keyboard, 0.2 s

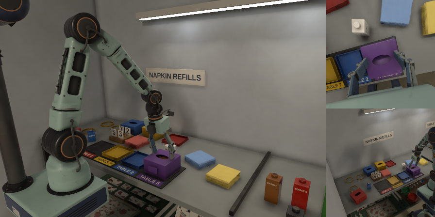R -18 469 950, 13 98 17, 80 0 -60, 89. Base. Camera 562, -1 27 96, 100 3 0

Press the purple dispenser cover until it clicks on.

> f4 x2
